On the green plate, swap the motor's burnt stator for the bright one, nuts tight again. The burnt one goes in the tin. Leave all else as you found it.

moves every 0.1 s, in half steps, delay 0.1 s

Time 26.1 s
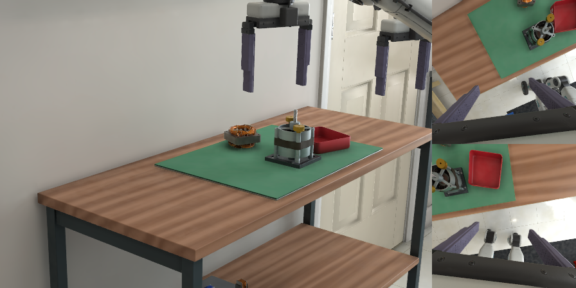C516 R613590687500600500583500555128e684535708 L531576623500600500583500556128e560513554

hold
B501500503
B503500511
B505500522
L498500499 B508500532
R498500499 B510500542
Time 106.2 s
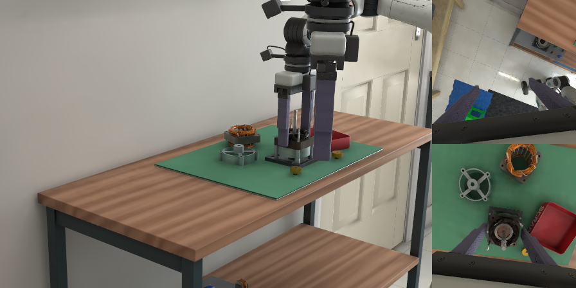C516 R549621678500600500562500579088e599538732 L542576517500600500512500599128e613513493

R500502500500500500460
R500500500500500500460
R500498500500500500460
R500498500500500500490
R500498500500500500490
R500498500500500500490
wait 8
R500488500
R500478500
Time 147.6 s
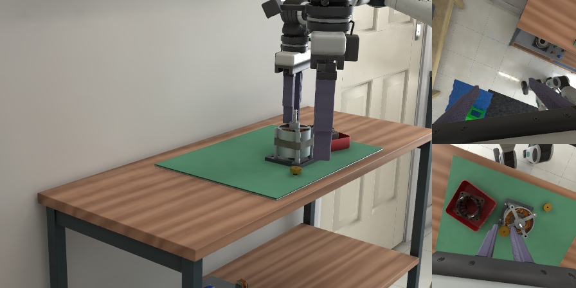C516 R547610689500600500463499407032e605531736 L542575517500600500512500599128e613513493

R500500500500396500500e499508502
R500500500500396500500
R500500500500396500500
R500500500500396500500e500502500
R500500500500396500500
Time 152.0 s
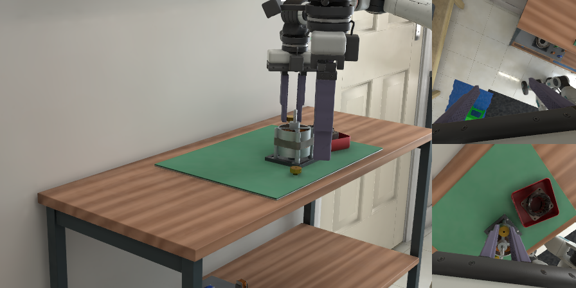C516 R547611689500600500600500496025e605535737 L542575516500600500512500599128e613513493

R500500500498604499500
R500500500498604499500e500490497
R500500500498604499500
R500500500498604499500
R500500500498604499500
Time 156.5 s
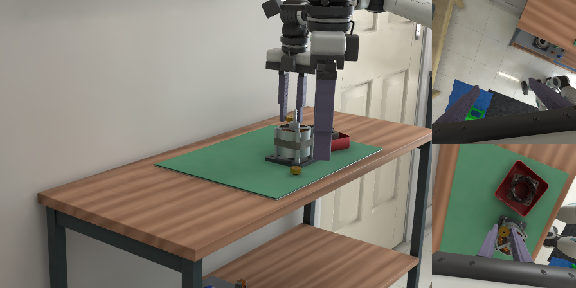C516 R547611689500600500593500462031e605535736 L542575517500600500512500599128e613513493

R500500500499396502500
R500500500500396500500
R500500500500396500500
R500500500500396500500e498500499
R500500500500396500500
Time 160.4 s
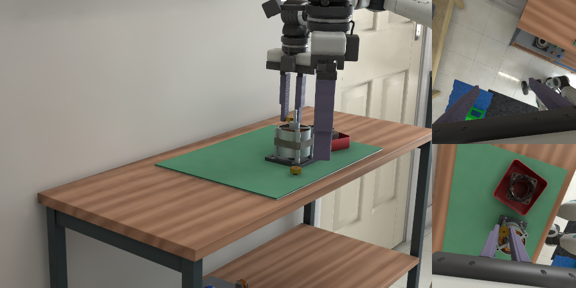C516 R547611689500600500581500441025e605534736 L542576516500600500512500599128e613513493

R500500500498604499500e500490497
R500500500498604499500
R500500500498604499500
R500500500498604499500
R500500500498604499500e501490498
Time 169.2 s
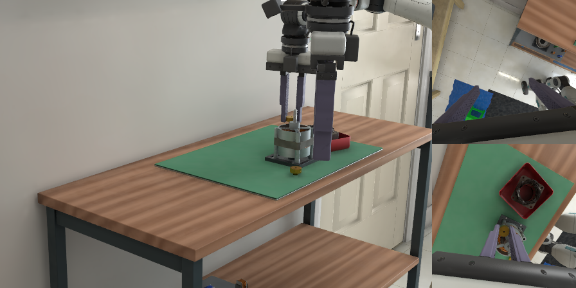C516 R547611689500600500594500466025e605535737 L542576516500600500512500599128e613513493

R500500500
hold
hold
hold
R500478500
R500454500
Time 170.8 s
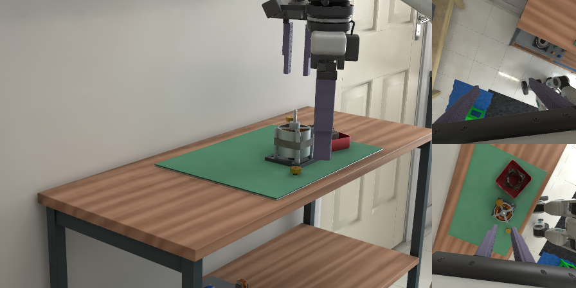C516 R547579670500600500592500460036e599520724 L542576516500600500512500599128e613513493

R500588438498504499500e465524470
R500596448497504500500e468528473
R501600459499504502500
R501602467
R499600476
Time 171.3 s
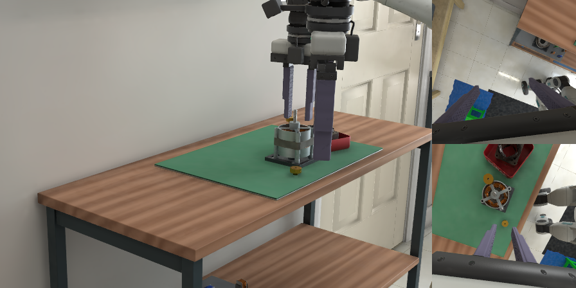C516 R548603654500600501590500457039e589527716 L542576516500600500512500599128e613513493

R499590486499502502500
R499566494
R501540498
R500518500
hold
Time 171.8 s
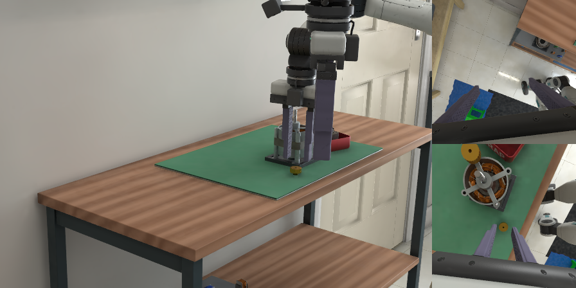C516 R548623650500600500590500456039e584537713 L542575517500600500512500599128e613513493

hold
R500498500
R500500500
R498508499
R498520499
R498524499
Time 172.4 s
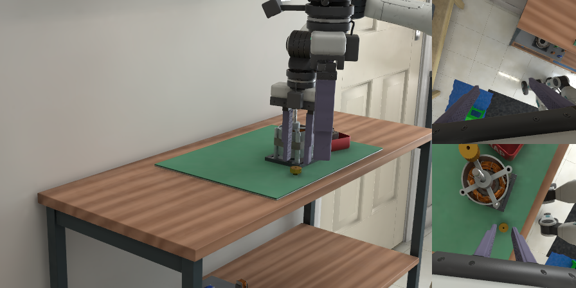C516 R548625650500600500590500456039e584537713 L542575516500600500512500599128e613513493

R499524502500502500500
R499522502
R500516500
R501508498
R500504500
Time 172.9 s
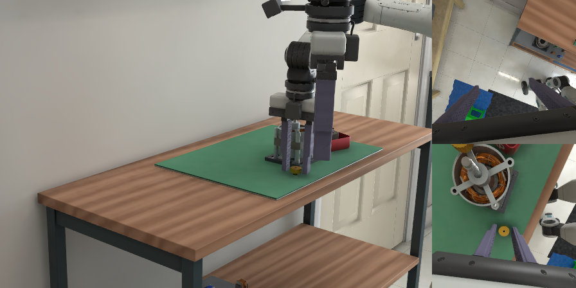C516 R547631650500600500589500455039e583540712 L542576517500600500512500599128e613513493

hold
hold
R500500500500500500461
hold
hold
hold
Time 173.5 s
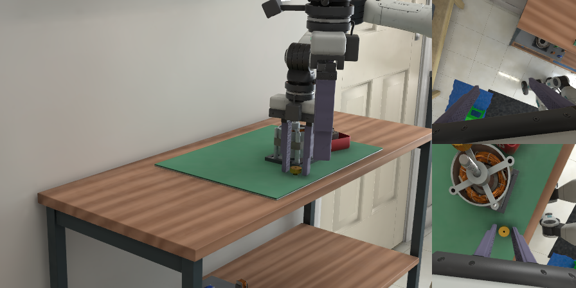C516 R547631650500600500589500455037e583541712 L542576516500600500512500599128e613513493

hold
hold
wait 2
R500490500e501488498
R500476500500494500500
R500452500500464500500
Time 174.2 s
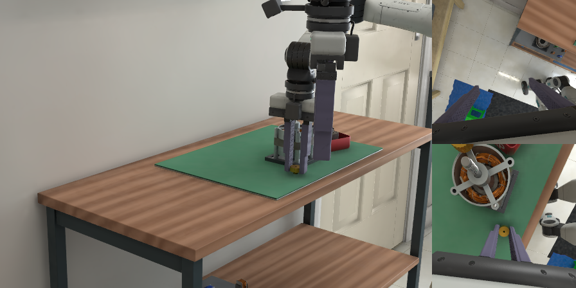C516 R547630650500600500590500455025e583540712 L542576517500600500512500599128e613513493

R500432503501430498500
R501418506501406498500
R502416510500394500500
R503422515498388499500
R502432520501388498500e514480514
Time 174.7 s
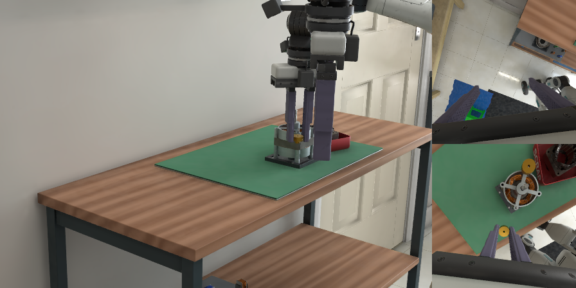C516 R548610652499600500595501530025e586533715 L542576516500600500512500599128e613513493

R504446524501388498500e516482516
R505458528500388500500
R504472532500386500500
R503486537500386500500
R505502538501388498500
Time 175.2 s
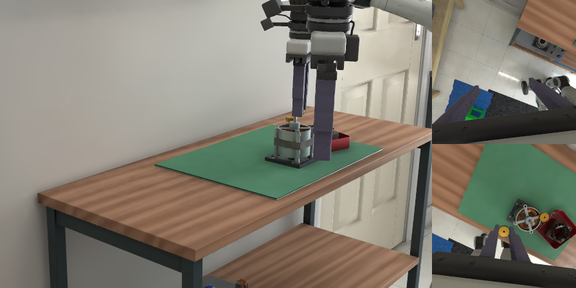C516 R549598659500600499521501598025e591531721 L542576517500600500512500599128e613513493

R506514536503390500500e515514523
R504524529502402501500
R503532521500420500500
R501532511500452500500
R500524503
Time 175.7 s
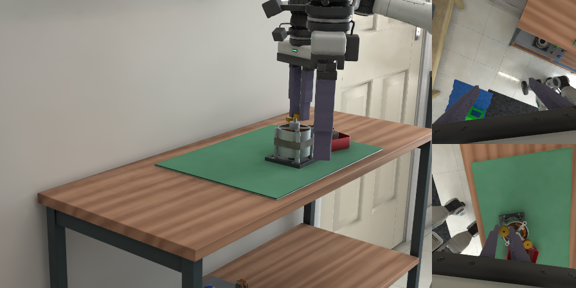C516 R550604667500600500438500579025e594536727 L542575517500600500512500599128e613513493

R501512498
R500504500500500500500
R500500500
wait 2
R500502500
R500506500
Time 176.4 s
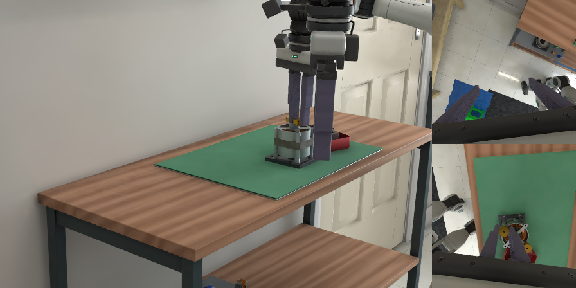C516 R550606667500600500436500577025e594538728 L542576517500600500512500599128e613513493

R501508498
R501510498
R500510500
R500510500
R500510500
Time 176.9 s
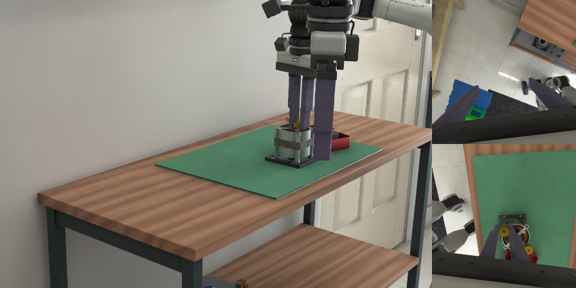C516 R550608667500600500436500577025e594539728 L542576516500600500512500599128e613513493

R500510500
R500510500
R500510500
R500516500
R500520500
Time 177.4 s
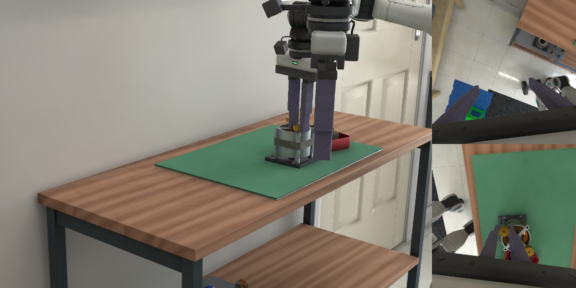C516 R550610667500600500436500577025e594540728 L542575516500600500512500599128e613513493

R500500500
hold
hold
hold
hold
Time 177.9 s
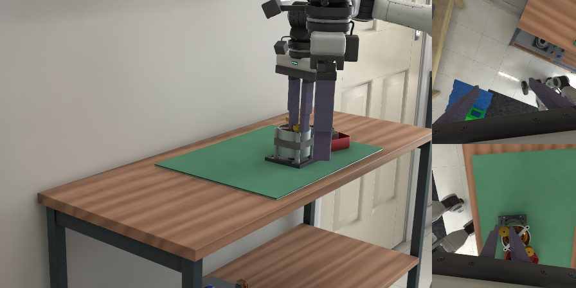C516 R550610667500600500436500577025e594540728 L542576516500600500512500599128e613513493

hold
R500500500500522500500
R500500500500548500500
R500500500500574500500
R500500500500594500500
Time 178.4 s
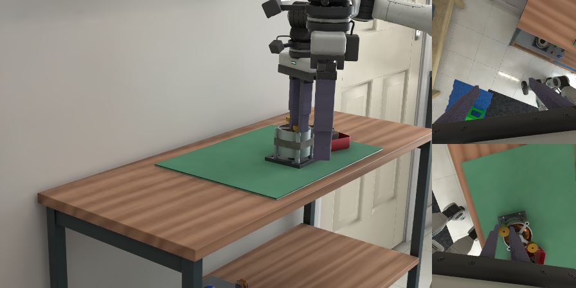C516 R550610667500600500456500590025e594540728 L542575516500600500512500599128e613513493

R500502500500604500500e500488497
R500502500500606500500
R500502500500606500500
R500502500500606500500
R500502500500606500500
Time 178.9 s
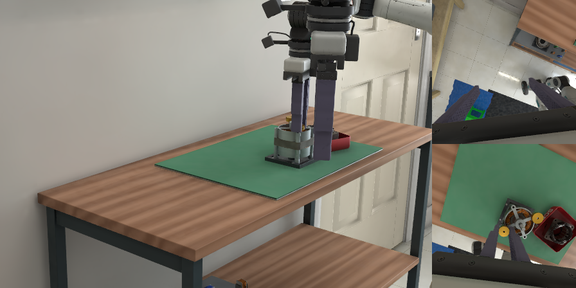C516 R550610667500600500550500587025e594538728 L542575516500600500512500599128e613513493

R500502500500606500500e501490498
R500502500500606500500
R500502500500606500500
R500502500500606500500
R500502500500606500500e501488498
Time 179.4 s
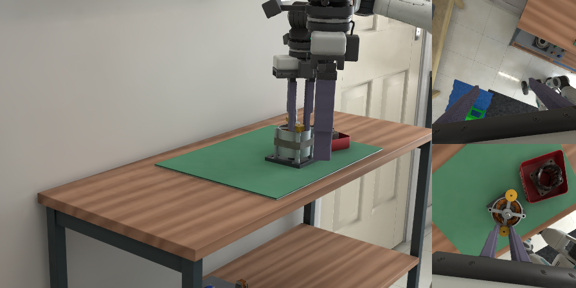C516 R550610667500600500600500506025e594537727 L542576516500600500512500599128e613513493

R500502500500606500500
R500502500500606500500
R500502500500608500500
R500502500500608500500e501486496
R500502500500606500500
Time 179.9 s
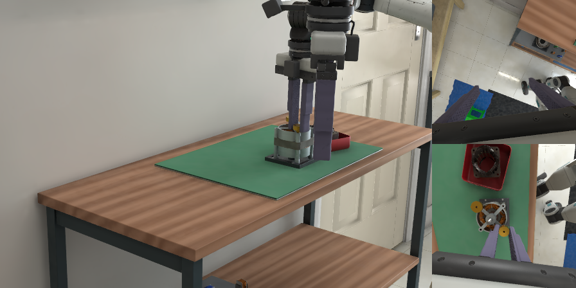C516 R550610667500600500558500419025e595534727 L542576517500600500512500599128e613513493

R500502500500606500500
R500502500500606500500
R500502500500606500500
R500502500500606500500e501486496
R500502500500606500500
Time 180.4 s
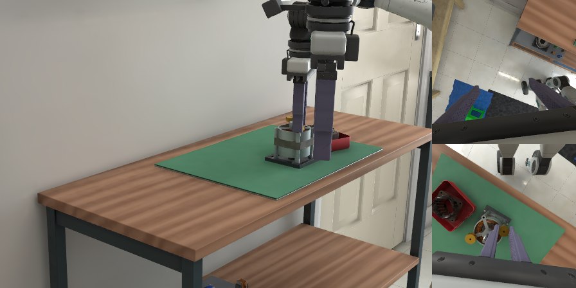C516 R550610667500600500464500407025e595531726 L542575516500600500512500599128e613513493

R500502500500606500500
R500502500500606500500
R500502500500606500500
R500502500500606500500e501484493
R500502500500606500500
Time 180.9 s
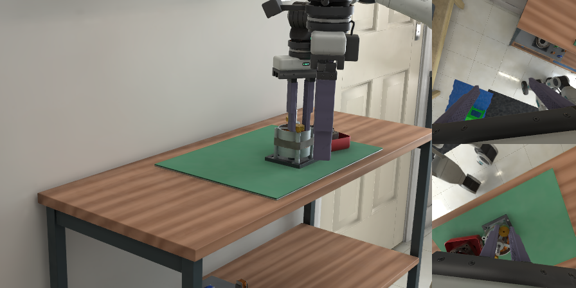C516 R550610667500600500402500480025e595528725 L542575516500600500512500599128e613513493

R500502500500602500500
R500502500500576500500
R501502498500546500500e503462481
R504504495498532499510e510410448
R501502498500524500507e509414445
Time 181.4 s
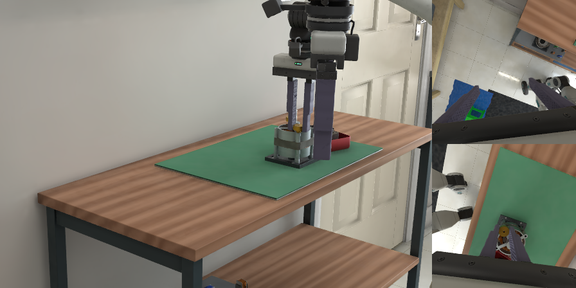C516 R550610667500600500412500548025e596522723 L542575517500600500512500599128e613513493

R500502500
hold
hold
hold
hold
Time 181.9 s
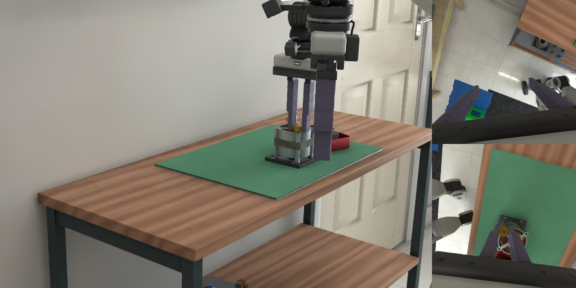C516 R550610667500600500416500555029e597511716 L542576516500600500512500599128e613513493

hold
hold
R500500500500484500500
R500500500500462500500
R500500500500434500500
R500500500500410500500e498516512
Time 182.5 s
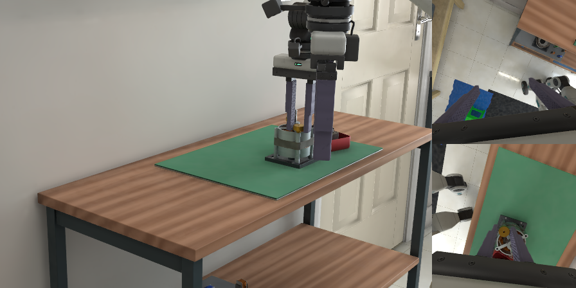C516 R550611667500600500410500543032e597512717 L542576516500600500512500599128e613513493

R500498500500398500500
R500500500500394500500
R499500502500394500500
R500500500500394500500
R500500500500394500500e498516509
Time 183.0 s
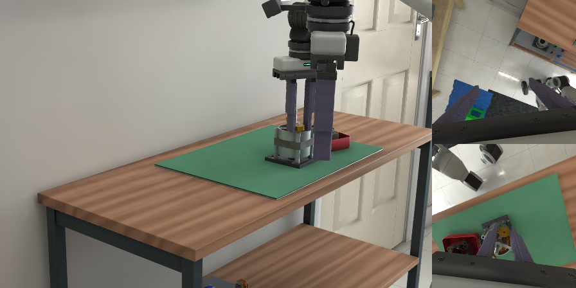C516 R550611667500600500412500453032e596518720 L542575517500600500512500599128e613513493

R500500500500394500500
R500500500500394500500
R500502500500394500500
R500500500500394500500e499514507
R500500500500394500500
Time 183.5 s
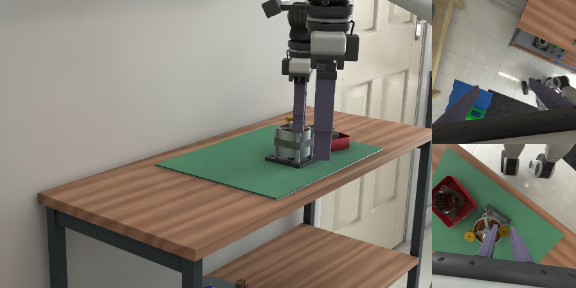C516 R550611667500600500491500400032e596523723 L542575517500600500512500599128e613513493

R501500498498394499500
R500500500498394499500e499514507
R499500502500394500500
R500500500500394500500
R500500500500394500500
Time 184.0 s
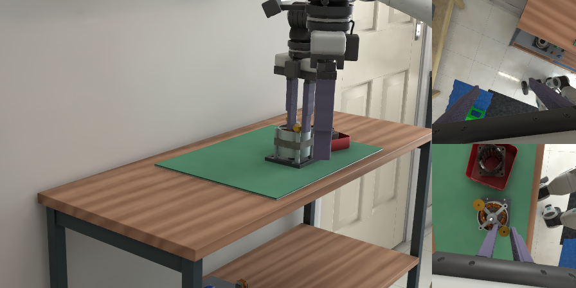C516 R550610667500600500579500438032e595527725 L542575517500600500512500599128e613513493

R500500500500394500500e500508503
R501500498500394500500
R501500498500394500500
R500500500500394500500
R499502502498394499500e499508502
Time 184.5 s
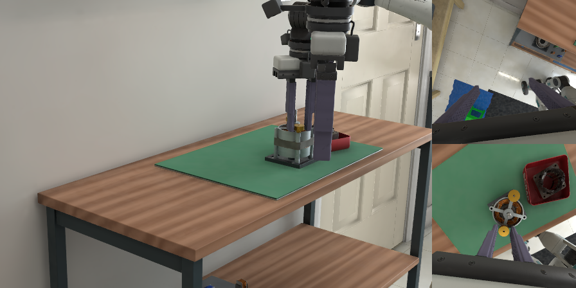C516 R550610667500600500594500533032e595531726 L542576516500600500512500599128e613513493

R499500502500394500500
R500500500500394500500
R501500498500394500500
R500500500500394500500e499508502
R500500500500392500500
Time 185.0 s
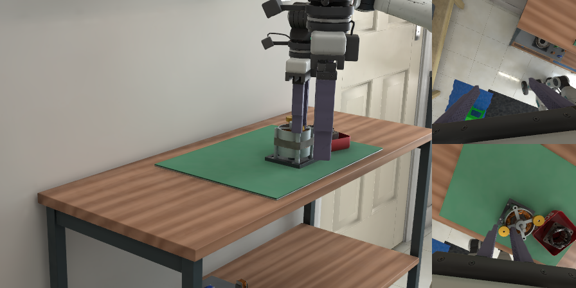C516 R550610667500600500524500597032e595534727 L542575516500600500512500599128e613513493

R500502500500394500500
R500500500500410500500
R500500500500432500500e498500499
R500500500500460500500
R500500500500484500500
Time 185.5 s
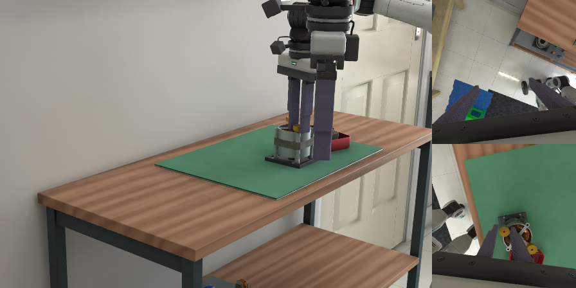C516 R550611667500600500441501581032e595536727 L542575517500600500512500599128e613513493

hold
R500500500500500500468
hold
hold
hold
hold
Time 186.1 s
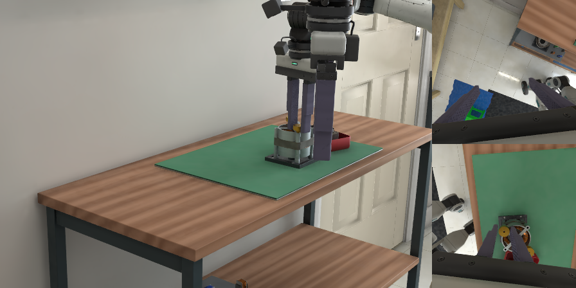C516 R550611667500600500435500576025e595536727 L542576516500600500512500599128e613513493

hold
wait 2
R500500500500522500500
R500500500500548500500
R500500500500576500500
R500500500500596500500
